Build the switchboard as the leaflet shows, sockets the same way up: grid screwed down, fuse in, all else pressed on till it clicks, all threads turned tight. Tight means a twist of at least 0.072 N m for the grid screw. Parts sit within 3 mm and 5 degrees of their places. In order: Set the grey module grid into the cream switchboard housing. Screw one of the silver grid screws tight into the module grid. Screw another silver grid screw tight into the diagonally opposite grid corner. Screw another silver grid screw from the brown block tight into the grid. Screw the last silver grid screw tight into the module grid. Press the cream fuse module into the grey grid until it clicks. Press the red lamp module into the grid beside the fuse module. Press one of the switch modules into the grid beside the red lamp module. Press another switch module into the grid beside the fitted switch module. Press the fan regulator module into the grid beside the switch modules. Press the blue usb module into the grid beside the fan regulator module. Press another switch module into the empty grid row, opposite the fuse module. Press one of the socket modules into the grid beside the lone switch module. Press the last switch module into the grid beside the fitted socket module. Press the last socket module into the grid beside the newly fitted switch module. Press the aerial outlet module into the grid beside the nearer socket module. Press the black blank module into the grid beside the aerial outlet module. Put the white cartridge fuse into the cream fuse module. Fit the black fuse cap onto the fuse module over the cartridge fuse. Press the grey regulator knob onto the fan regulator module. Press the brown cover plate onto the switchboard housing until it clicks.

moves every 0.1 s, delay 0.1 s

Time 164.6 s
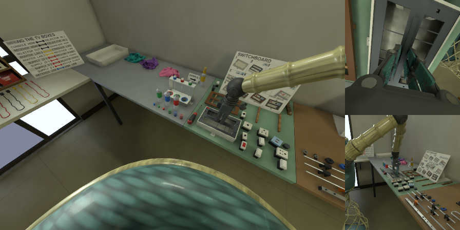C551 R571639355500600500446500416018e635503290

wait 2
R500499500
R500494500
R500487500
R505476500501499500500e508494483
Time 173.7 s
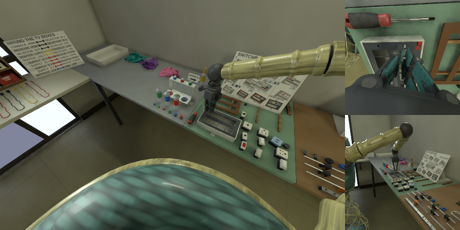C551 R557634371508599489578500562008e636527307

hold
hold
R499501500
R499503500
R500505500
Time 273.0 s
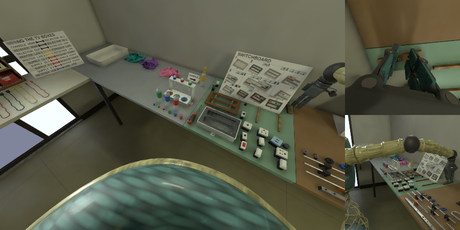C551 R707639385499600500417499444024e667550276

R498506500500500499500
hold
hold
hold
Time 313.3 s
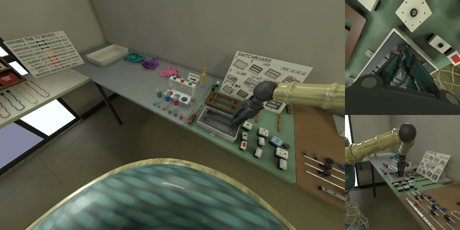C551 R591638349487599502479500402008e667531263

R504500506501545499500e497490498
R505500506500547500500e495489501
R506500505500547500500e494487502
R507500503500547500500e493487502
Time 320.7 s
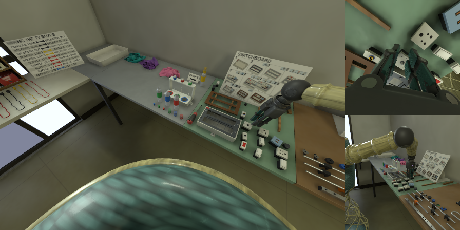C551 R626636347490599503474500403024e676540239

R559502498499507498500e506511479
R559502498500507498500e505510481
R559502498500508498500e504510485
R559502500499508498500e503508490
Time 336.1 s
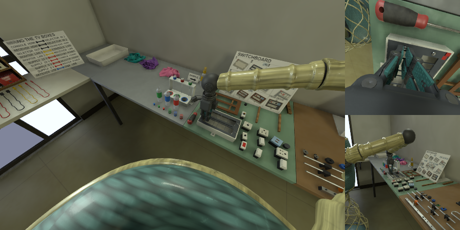C551 R549638358511599492560500580008e641538307

R495500496500535500500
R493500495500550500500e500497499
R492500496500555500500e501497498
R491500498500555500500e501495497
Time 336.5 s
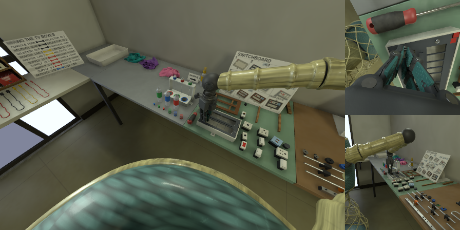C551 R547638356504599487596500527008e641537307

R491500500500554500500e499493497
R492500502499553499500e499491497
R492500504499553499500e498491498
R493500505500553499500e498488497
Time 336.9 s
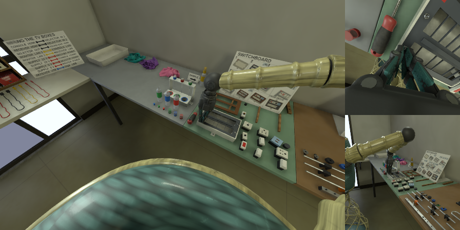C551 R543638357494599487587499450008e641534306

R494501506501552499500e497485496
R496501507500551499500e495483496
R498500508500549500500e492482497
R499500508500549500500e492480497
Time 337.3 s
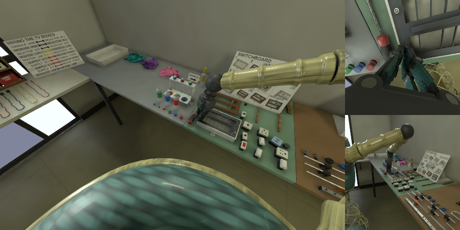C551 R541637360487599495529499404008e639527304

R500501508500548499500e489479499
R502501508500548499500e486477499
R503501507500548499500e484475499
R505501506500548499500e481474500
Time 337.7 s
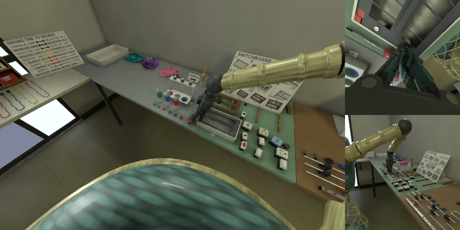C551 R541638363488599505458499409008e634518304

R506501505499548499500e479474501
R507501504499548499500e476473501
R507501503499548499500e473473502
R508501501499548498500e471474503
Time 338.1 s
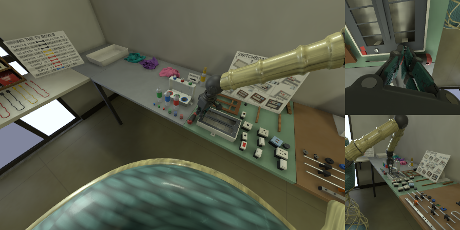C551 R543638366494599511409499459008e624507304

R508501500499548498500e470475503
R508501498499550499500e468475502
R508501497500551499500e466476502
R508501495499553499500e465477503
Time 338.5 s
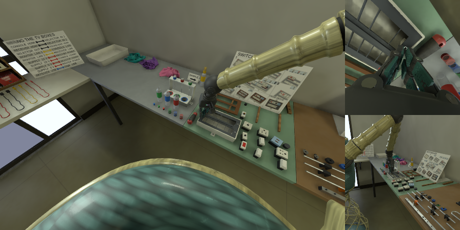C551 R547637366503599512405499532008e612497304

R507501493499555498500e463478504
R506501492499555498500e461480504
R504501491499555499500e462482503
R503502490499556499500e464485503
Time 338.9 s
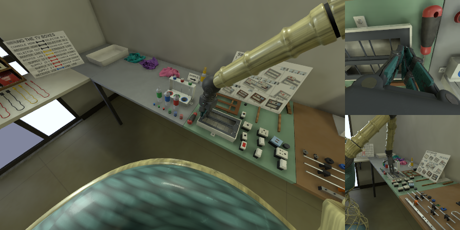C551 R550638363511599505458500591008e598488305

R501502490499556499500e465487503
R499502490499556499500e466489502
R497502490499555499500e468490502
R496502493499543499500e475494502
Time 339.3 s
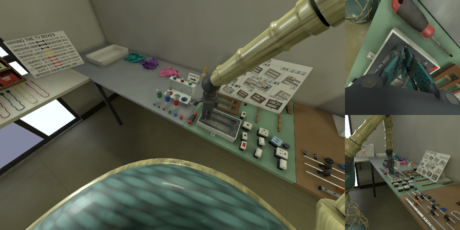C551 R550637359511599495539500592008e585483305

R497502496499521499500e487498502
hold
hold
R499502500499499500510
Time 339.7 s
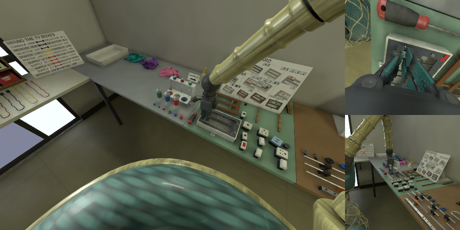C551 R549637359511599493556500583008e581482305

R499502500499499500507
hold
hold
hold
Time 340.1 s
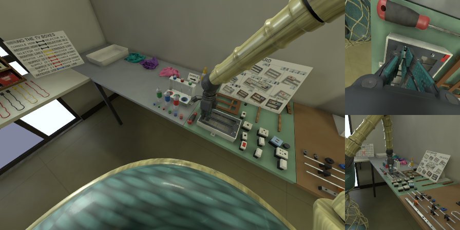C551 R549638359511599492556501583015e582482306

hold
R500501500500496500500
R501500503500477500500
R502499506500456500500e521507500
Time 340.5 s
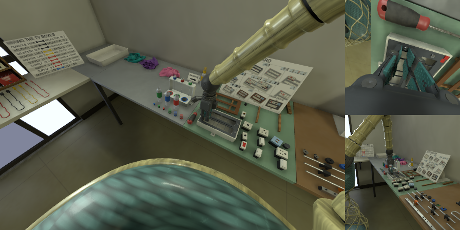C551 R550638359512599494544501590015e583482305

R502499508500446500500e530511500
R501500509500444500500e531513500
R497500509500444500500e531514500
R494501508500444500500e533516500
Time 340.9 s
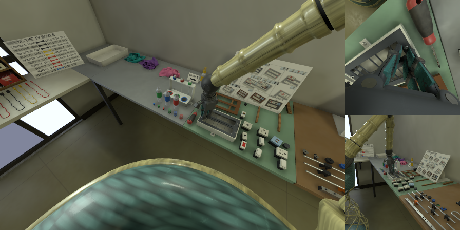C551 R550637363513599504465501594015e596488305

R494501507500444501500e534518499
R494501506500445501500e535519498
R493501504501446500500e534521498
R491500502500447500500e533523499
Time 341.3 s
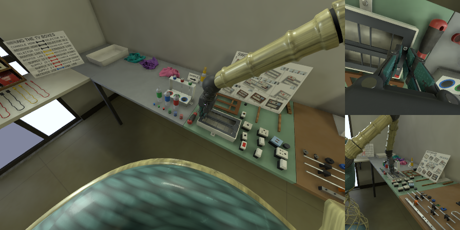C551 R547637366505599511407500538015e611496305

R492501500500449500500e531523499
R492501500500450501500e529524498
R492500498500451501500e528525498
R493500497500452500500e526526499
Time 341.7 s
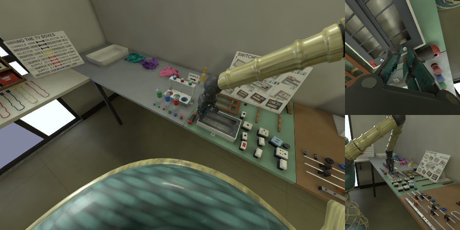C551 R544637365495599511407500464015e624506304

R494500496501452500500e524526499
R494500495500452501500e523526499
R495500494500452501500e520526500
R497500493500451500500e518525500
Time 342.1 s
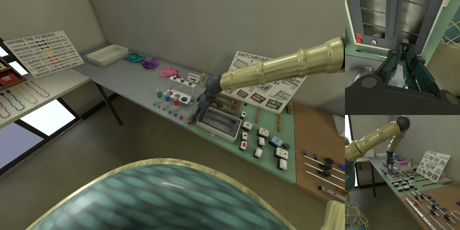C551 R541638363489599505453499411015e633517304

R498500492500451500500e515524501
R499500493500452501500e513522501
R500500492500452501500e510521502
R502501492500451500500e508519502
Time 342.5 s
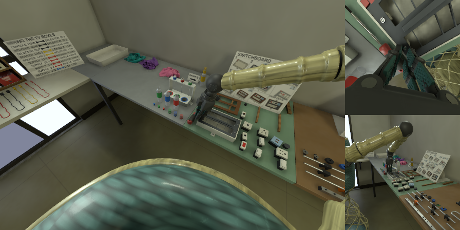C551 R541638360487599496524499403015e639527304

R503500493500450500500e506517503
R504500494500449500500e504516504
R506501495500449500500e503514504
R507500495500448500500e502512504
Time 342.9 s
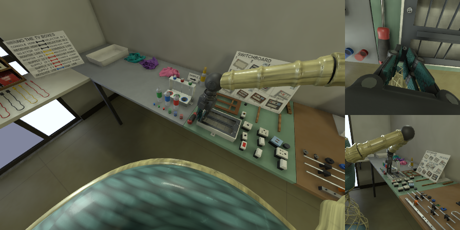C551 R543637357493599489584499446015e641534305

R507500497500447500500e501510504
R508501499500447500500e500509504
R508501500499446500500e500508504
R509500502499445500500e500506503
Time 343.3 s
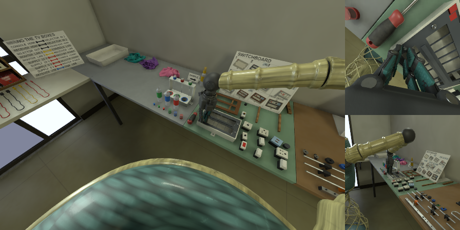C551 R546638356503599487597500522015e641538307

R508500504500444500500e499505503
R506501505500448500500e500505502
R503500503500467500500e500503501
R501500501
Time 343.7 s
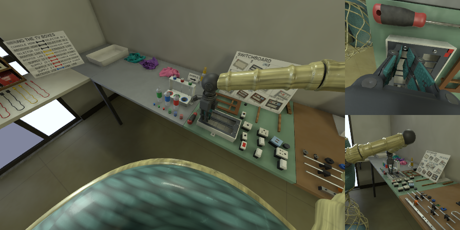C551 R549638358510599491560501580015e642540307

hold
hold
R500500500500500500485
hold
hold
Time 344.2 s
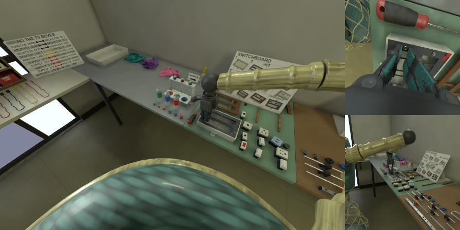C551 R549638358511599491559501581009e642540307

hold
R498499499500513500500
R495499497500535500500e499497500
R492499496500550500500e500497499
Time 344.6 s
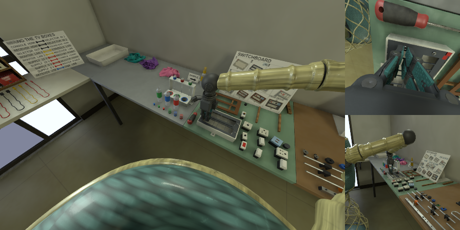C551 R549638358509599490570501571008e641539308

R491499497500554500500e500496498
R491499499500554500500e500494497
R491500501500555499500e500493497
R491500503500555499500e499491497
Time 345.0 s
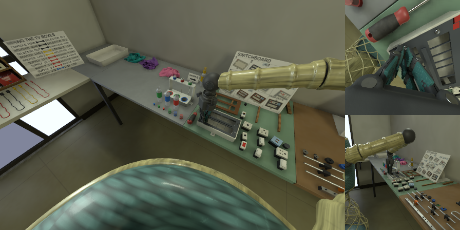C551 R545638356500599485600500501008e641537307

R492500505501554499500e499489496
R493500506501553499500e498487496
R495500507500552499500e497486496
R496500508500551499500e495484497
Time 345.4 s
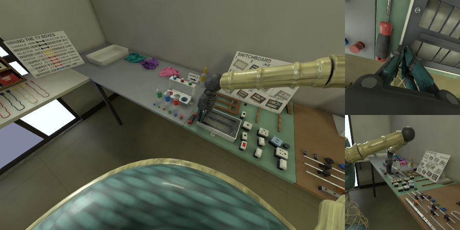C551 R542638358490599490571500429008e641532305

R498500509500551499500e492483498
R500500509500551499500e490480498
R502500509500550498500e489477498
R503500508500549498500e486476499
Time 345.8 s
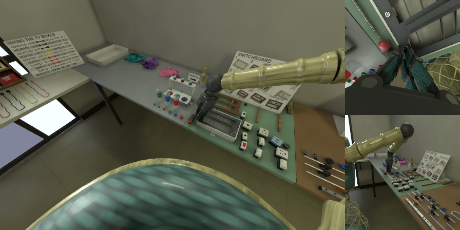C551 R540638361486599499504499400008e638524304

R505500508500548498500e484474499
R506500507500548499500e482473499
R507500505499548499500e480473500
R508501504499548498500e477473501
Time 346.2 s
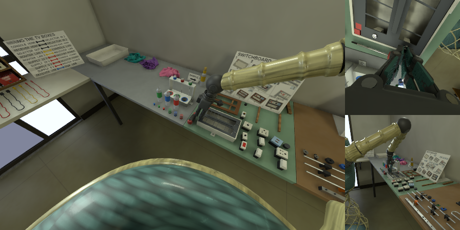C551 R541638364489599508437499422008e631514304

R508501503499547498500e474473502
R508501502499547498500e473472502
R509501500499548499500e471474503
R509501498499549499500e470475502
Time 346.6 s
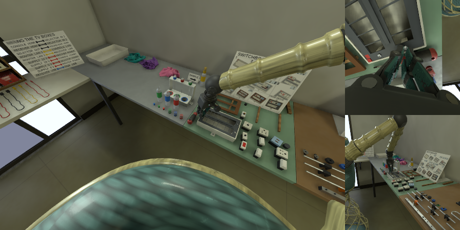C551 R544638366497599512402499481008e620503304

R508501497499550498500e468476503
R508501495499551498500e466477503
R507501494499554499500e465478503
R506501492499556499500e463479503
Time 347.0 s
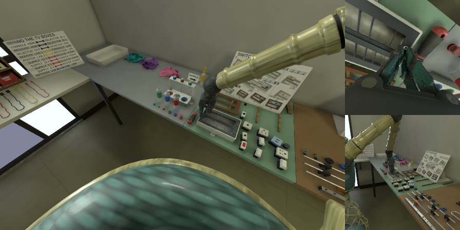C551 R548638366506599511415499553008e608494305

R505501491499558498500e461480503
R503501490498560498500e462483503
R501501489499560499500e463485503
R499502489499560499500e465486503
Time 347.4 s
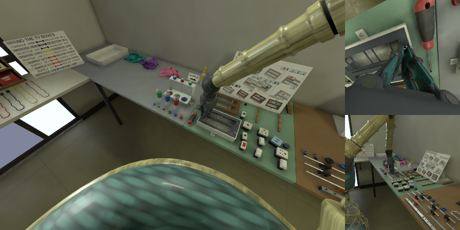C551 R550637362513599501486501599008e593486305

R497502490499558499500e467489502
R497502494499540499500e478494501
R498502497500517499500e490498501
hold
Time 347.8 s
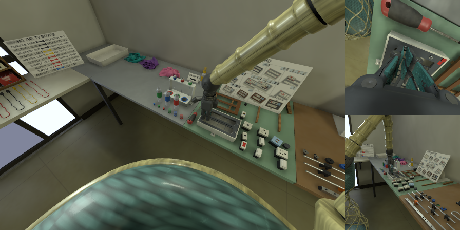C551 R550637359511599492552501586008e584483305

R499502500
R499502500500499500510
R499502500500499500507
hold
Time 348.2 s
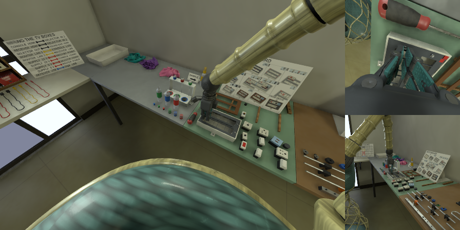C551 R550637359511599493552500585013e584483305

hold
R500500500499498500500
R501500503499481500500
R502499507500458500500e521507500
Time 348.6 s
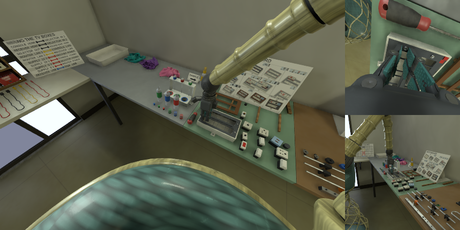C551 R550637359511599493549501587015e585483306

R502499509500444501500e530511499
R500499510500441501500e533513499
R496500509501441501500e534516499
R494501508501441500500e535518499
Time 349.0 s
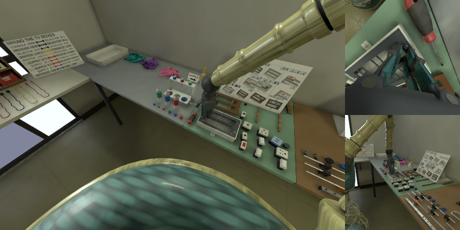C551 R550637363512599503470501595015e599489305

R494500507500442500500e534520499
R493500506500445501500e534521499
R492500504500447501500e533521498
R492500502500449501500e531522498
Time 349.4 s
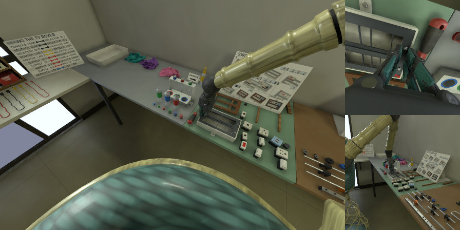C551 R547637366506599511409501541015e613498305

R492500500500451501500e529523498
R493500499500452500500e528524498
R493500498501452500500e526525498
R493500497500453501500e525525498
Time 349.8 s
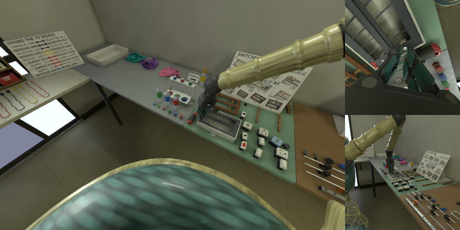C551 R544637366497599511405500469015e625508304

R493500496500453501500e523525499
R494500495500453501500e520525500
R496500494500453500500e519525500
R497500493500452500500e517524500
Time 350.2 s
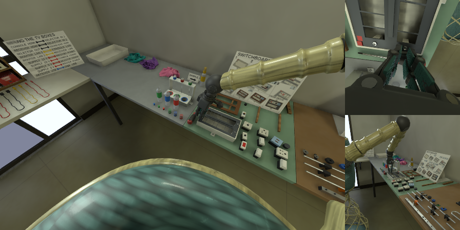C551 R541637364489599506448499415015e634519304

R498500493500452501500e514523501
R499501493500451501500e513522501
R500501492500451501500e510521502
R501500492500451500500e509519502
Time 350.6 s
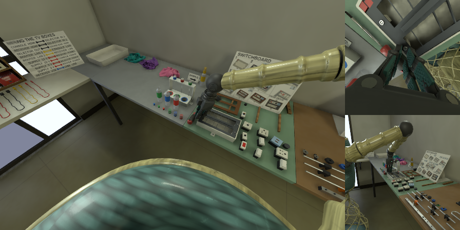C551 R541638360487599497518499402015e639528304

R503499493500451500500e505516503
R504501494500450500500e505514503
R506500495500449501500e503512503
R507500496500448500500e502511504
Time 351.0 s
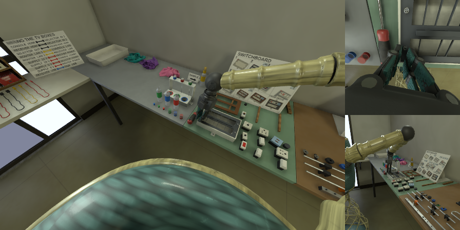C551 R542637357492599489580499440015e641534305

R508500497500447500500e501510504
R508501498500446500500e500509504
R508500500500446500500e500507503
R508500502500446500500e499506503
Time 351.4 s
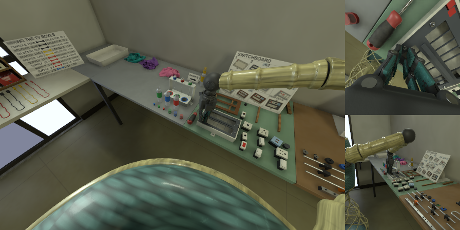C551 R546638356502599487599500515015e642538307

R507501504500446500500e499505503
R506501505500450500500e500505502
R503500504500469500500
R501500501500489500500
